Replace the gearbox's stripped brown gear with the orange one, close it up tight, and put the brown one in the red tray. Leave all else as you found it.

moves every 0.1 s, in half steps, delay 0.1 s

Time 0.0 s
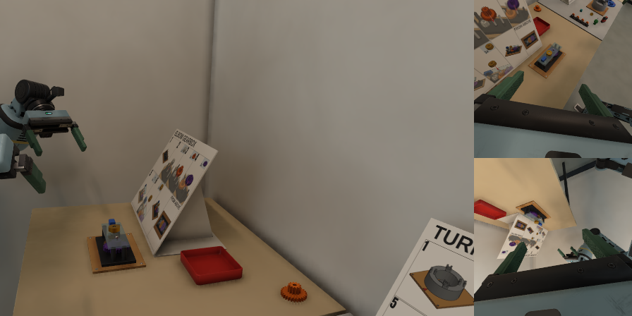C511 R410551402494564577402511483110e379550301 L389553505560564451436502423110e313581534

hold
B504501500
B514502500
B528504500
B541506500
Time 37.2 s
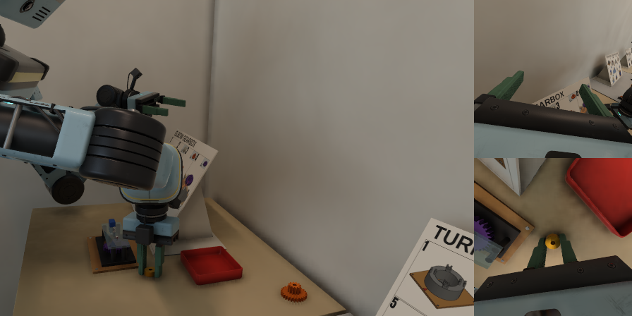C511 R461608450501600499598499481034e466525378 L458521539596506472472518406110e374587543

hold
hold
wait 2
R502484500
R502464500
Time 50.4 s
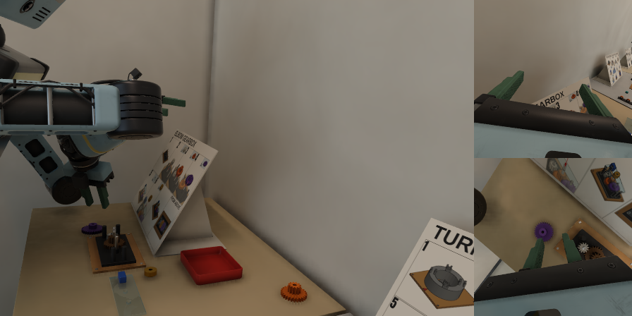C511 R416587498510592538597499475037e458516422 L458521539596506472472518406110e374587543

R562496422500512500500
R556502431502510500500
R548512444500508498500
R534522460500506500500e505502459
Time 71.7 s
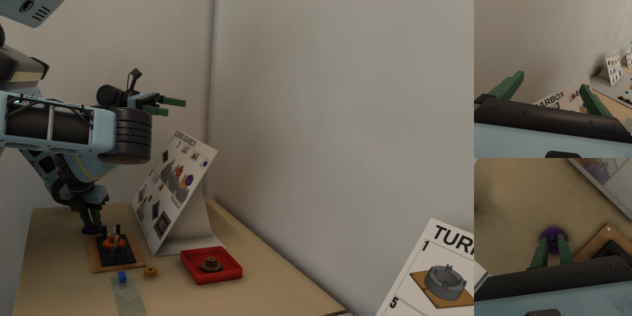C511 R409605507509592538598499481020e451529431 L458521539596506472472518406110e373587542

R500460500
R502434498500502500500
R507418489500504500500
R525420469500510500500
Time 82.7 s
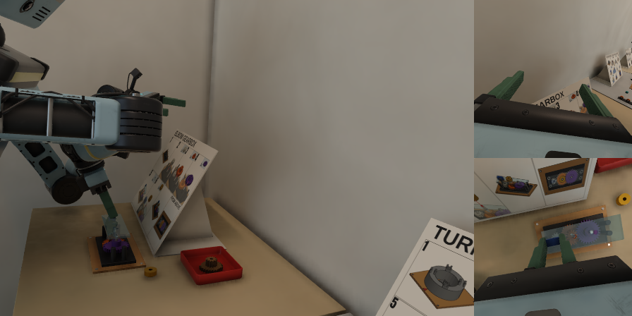C511 R429589487535592514542498409025e458522421 L458521539596506472472518406110e373587543

R500510500
R500512500
R500512500
R500510500
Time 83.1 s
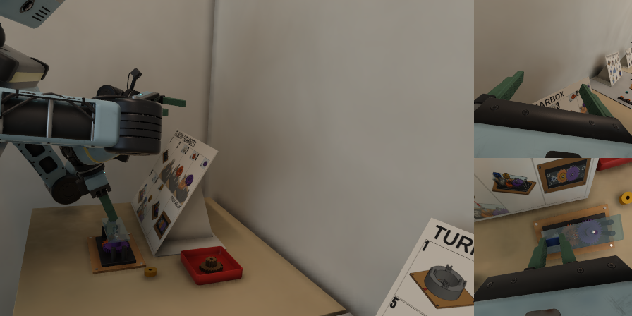C511 R429591487535592514542498409025e458523422 L458521539596506472472518406110e373587543

R500510500
R500512500
R500512500
R500508500
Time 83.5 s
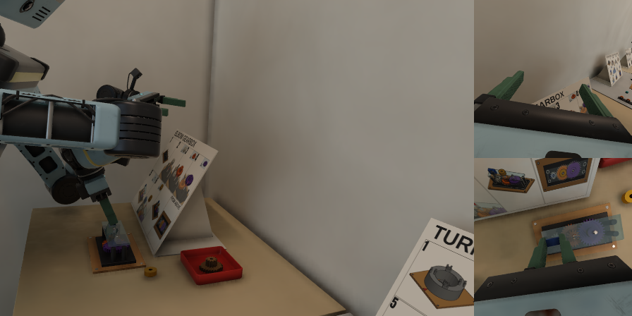C511 R429594487535593514542498409025e458525422 L458521539596506472472518406110e373587543

hold
hold
R500502500500500500513
hold
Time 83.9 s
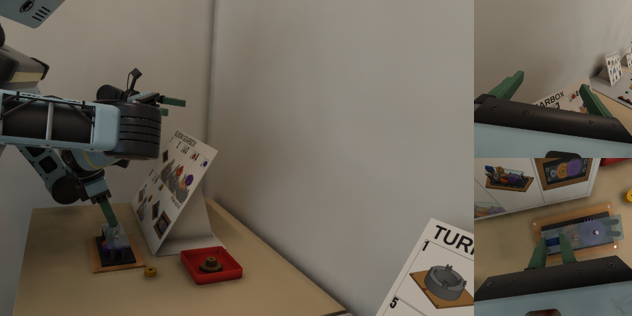C511 R429594487535592514542498409028e457525422 L458521539596506472472518406110e373587543

hold
hold
R500490500
R500472500
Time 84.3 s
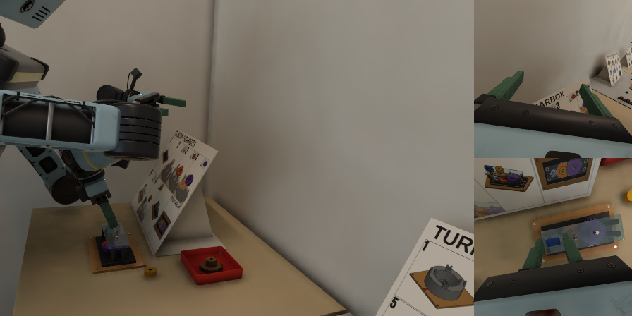C511 R429594487535592514542498409038e458525422 L458521539596506472472518406110e373587543

R507460491498492502500
R521460473497480506500
R539470455493468513500
R553486439490456515500
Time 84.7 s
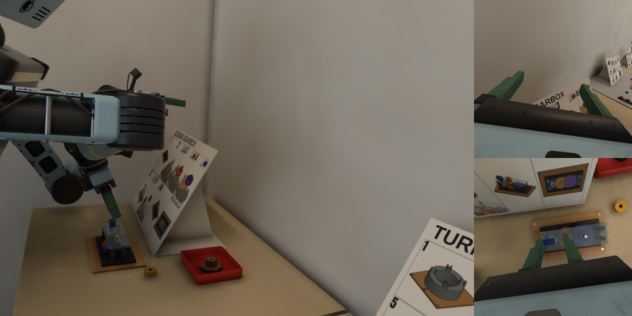C511 R432587484531594516551498414038e460520417 L458521539596506472472518406110e373587543

R562498428486446518500
R567502422484442518500
R569502420482442516500
R571502417479440512500
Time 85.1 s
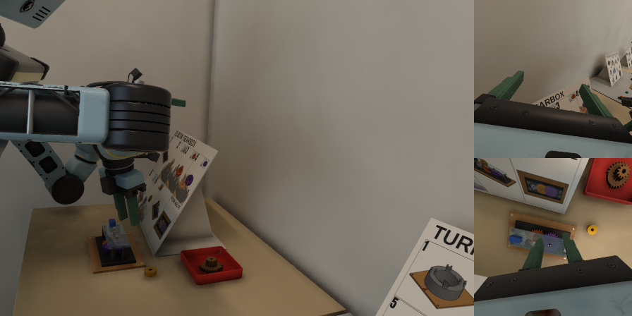C511 R447586466510599512583499445038e467515387 L458521539596506472472518406110e373587543

R565514422479444510500
R560534431481450506500
R543552451484464504500
R525560473490480503500
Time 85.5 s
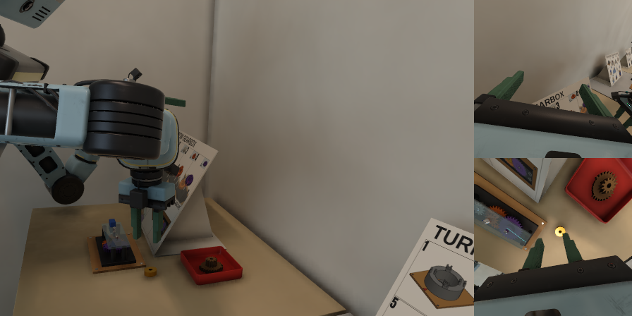C511 R459591452501600502597499475038e466515377 L458521539596506472472518406110e373587543

R511556489496492500500
R504540496e499514506
R500522500
hold
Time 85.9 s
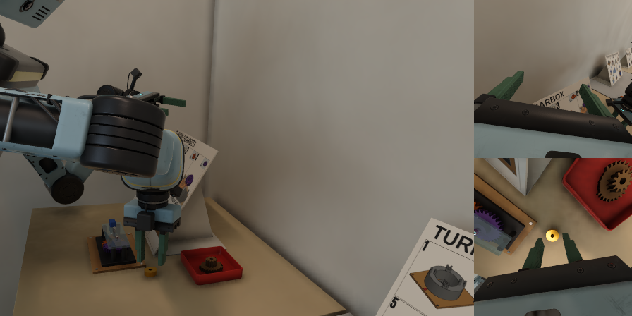C511 R461601450501600499598499481038e466521377 L458521539596506472472518406110e373586542

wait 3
R500500500
hold
hold
R500512500
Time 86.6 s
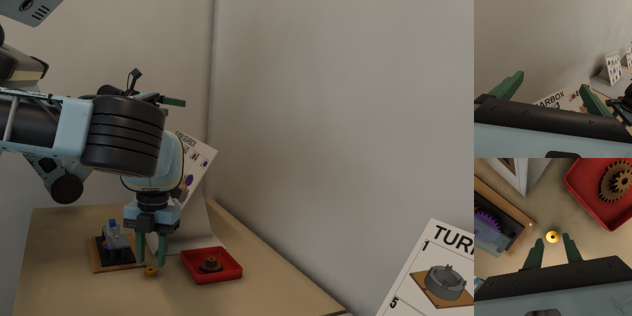C511 R461602450501600499598499481038e466521378 L458521539596506472472518406110e373586542

R500524500
R500530500
R500524500500498500500
R500514500
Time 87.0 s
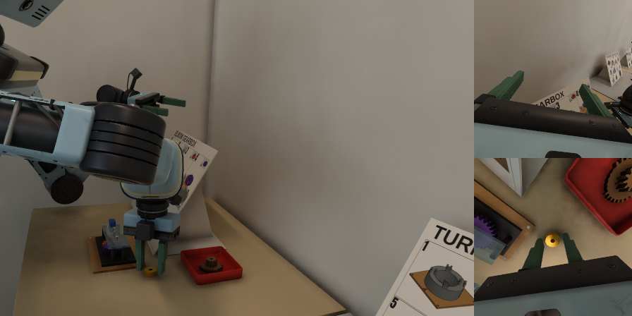C511 R461607450501600499598499481038e466523378 L458521539596506472472518406110e373586542

R498506500
hold
R500500500500500500483
hold
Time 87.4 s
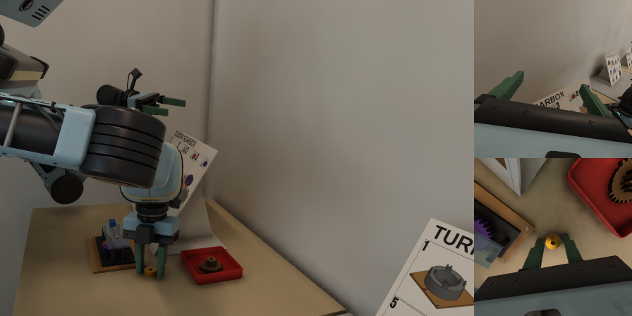C511 R461608450501600499598499482031e466524379 L458521539596506472472518406110e373586542

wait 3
R500500500500500500494
hold
hold
R500484500
R500466500
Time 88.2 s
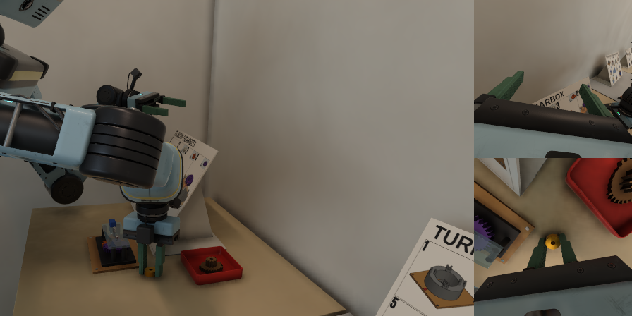C511 R461608450501600499598499482027e466524378 L458521539596506472472518406110e373586542

R498444500
R496428502
R484424516500494500500
R467432532500488500500
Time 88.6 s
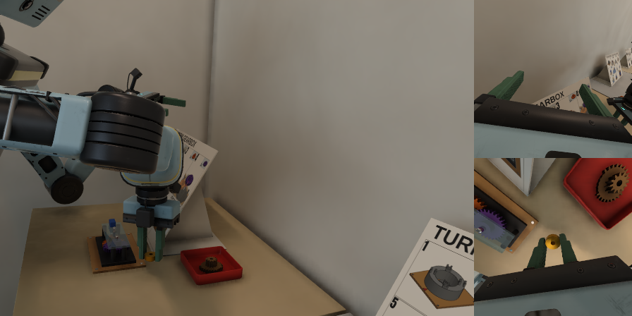C511 R461597450501600499598499482027e466518377 L458521539596506472472518406110e373586542

R449450548498484502500
R436470560498480502500e502480566
R431486566500478500500
R431496566500478500500
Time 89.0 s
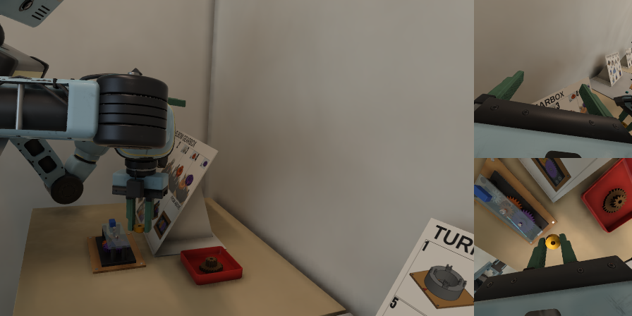C511 R451585460500600498600500493027e467513387 L458521539596506472472518406110e373586542

R437500562500478500500
R442504555502480500500
R455510543502486502500
R467520532500490502500
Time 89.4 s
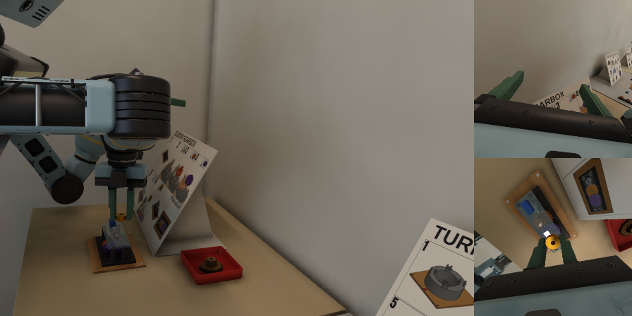C511 R437585473501600499600499509027e464513403 L458521539596506472472518406110e373586542

R484524516500494500500
R494522505
R500512500
R502504500
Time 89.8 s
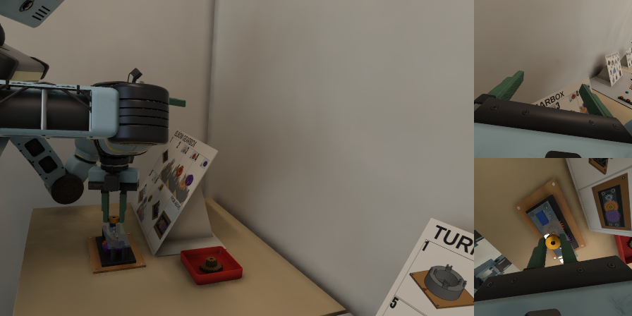C511 R432590477501600499599500514027e463517409 L458521539596506472472518406110e373586542

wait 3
R500500500
R500502502
R500506502
R500508500
